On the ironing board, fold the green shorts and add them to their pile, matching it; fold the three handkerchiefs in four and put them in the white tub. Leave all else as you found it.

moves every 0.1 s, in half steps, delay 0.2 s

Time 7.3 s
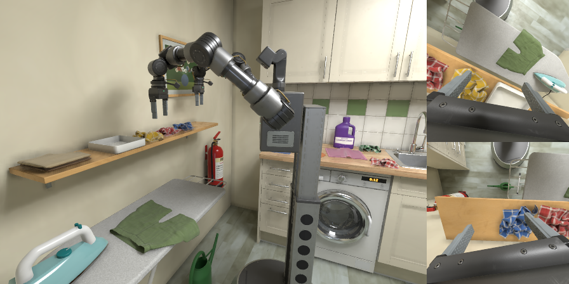C513 R475525636500600500482500402110e539455646 L438530511500600500483500401110e494462479

hold
B500500502
B500500508
B500500516
B500500524
L499500496 B500500532
R498498494 B500500539
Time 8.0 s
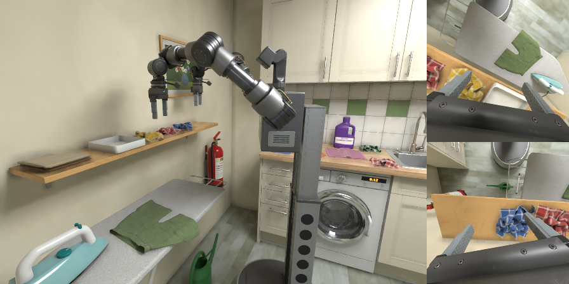C513 R471526632500600500487500401110e534455644 L440530505500600500487500401110e497462475

L501500494 B500500545
R500500497 B500500552
B500500557
R500500497 B500500562
B500500568
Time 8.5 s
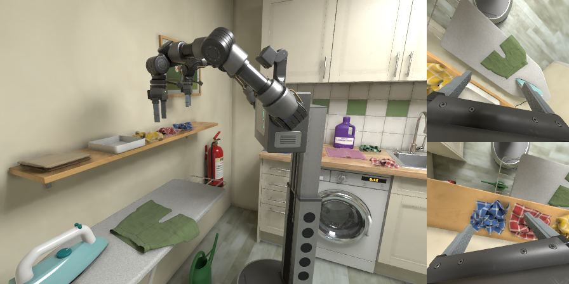C513 R456526607500600500505500400110e515455631 L448530477500600500505500400110e510462458

B500500573
R500498497 L502500496 B500500576
B500500577
B500500580
B500500581
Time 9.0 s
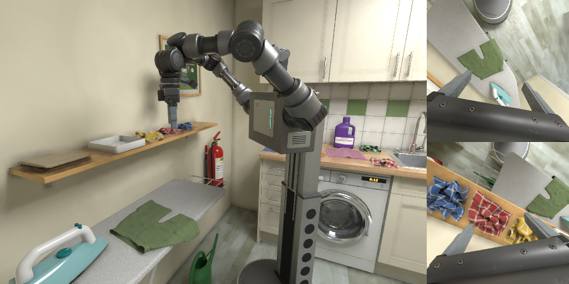C513 R442526566500600500532500405110e492455605 L471530438500600500533500405110e535462437

B500500582
B500500582
B500500582
B500500580
B500500578
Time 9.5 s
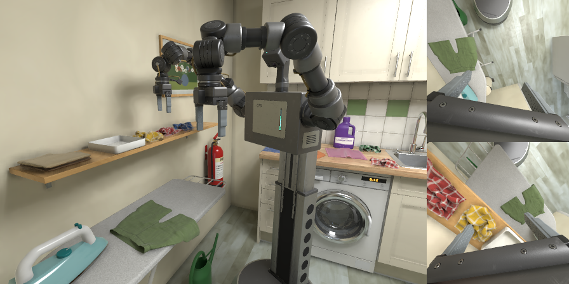C513 R440526517500600500560500420110e477455570 L507530405500600500560500420110e569462424

B500500574
B500500571
B500500566
B500500562
B500500556
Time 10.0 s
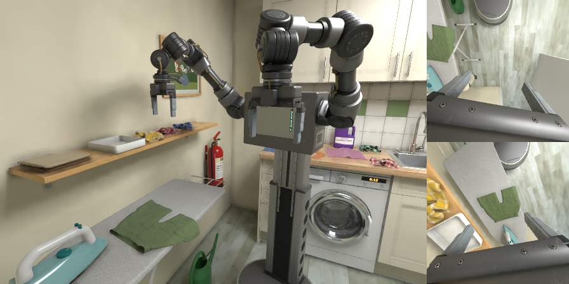C513 R452526476500600500580500439110e472455536 L547530386500600500580500440110e601462421

L498500501 B500500549
R500500503 B500500543
R498500504 B500500536
B500500528
R498500504 L497498502 B500500521
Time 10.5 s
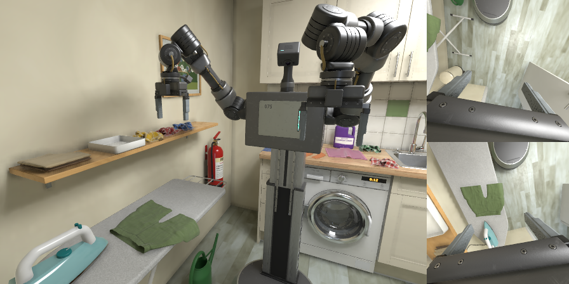C513 R466526451500600500589500455110e474455514 L576530380500600500589500455110e622462424

B500500513
R497500502 L497500502 B500500506
B503500501
B509500500
B516500499
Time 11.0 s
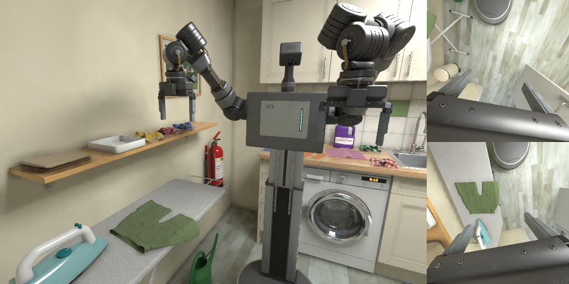C513 R469525446500600500591500459110e475455509 L582530379500600500591500459110e626462425

B523500499
B531500500
B537500500
L498502494 B542500500
B547500500
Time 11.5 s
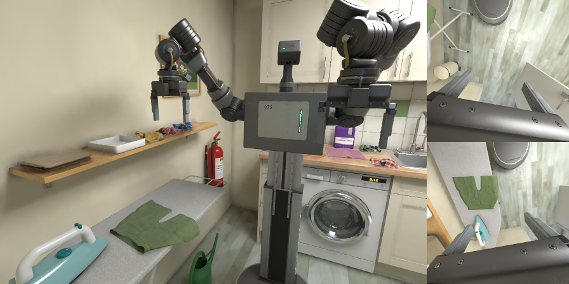C513 R463525433500600500591500459110e469455496 L576530366500600500591500459110e621462412

B553500500
B557500500
B560500500
B562500500
B566500500
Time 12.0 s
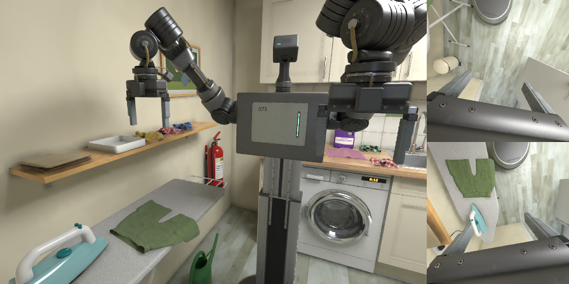C513 R451525406500600500591500459110e457455470 L564530340500600500591500459110e608462386

R500500500 B566500500
B567500500
B568500500
B566500500
B564500500
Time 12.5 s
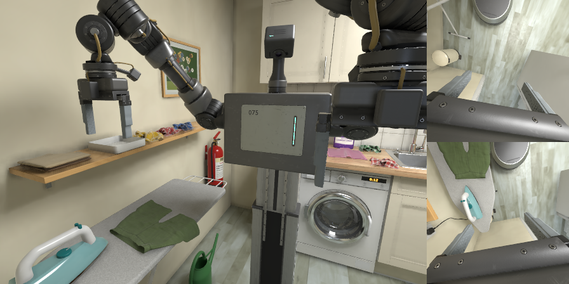C513 R436525372500600500591500459110e442455436 L549530306500600500591500459110e593462352

B563500500
B560500499
B555500499
B551500500
B546500500
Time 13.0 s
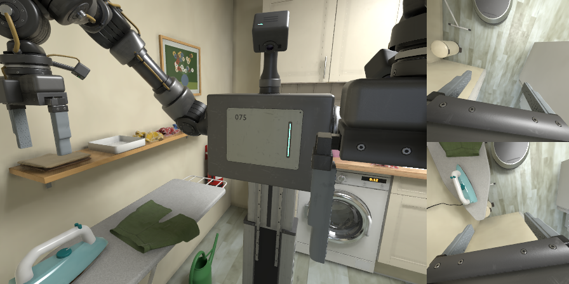C513 R422526341500600500591500459110e428455405 L535530275500600500591500459110e579462321

B541500500
B535500500
B528500500
B522500500
B515500500
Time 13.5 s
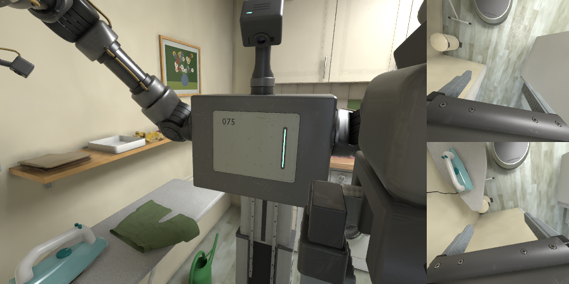C513 R413526322500600500591500459110e419455386 L526531255500600500591500459110e571462302

B507500500
B502500499
B500500494
B500500487
B500500480
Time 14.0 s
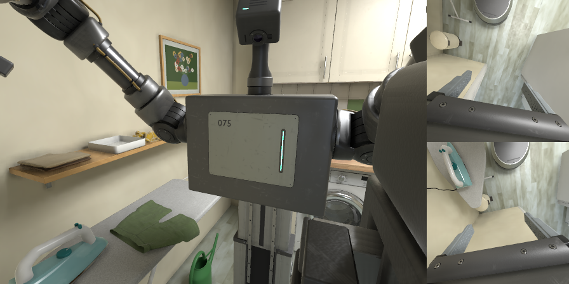C513 R411525319500600500591500458110e417455383 L524530252500600500591500459110e568462298

R496502501 L494500499 B500500474
B500500467
L497500502 B500500460
B500500455
R501498504 B500500450
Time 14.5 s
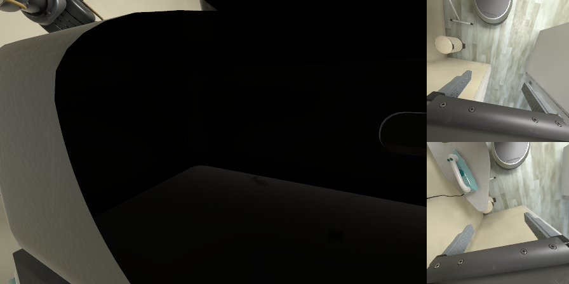C513 R402526333500600500586500449110e415455396 L506530254500600500586500449110e556462295

L500498503 B500500444
R498500501 B500500439
B500500435
L498500501 B500500431
R500500503 B500500427
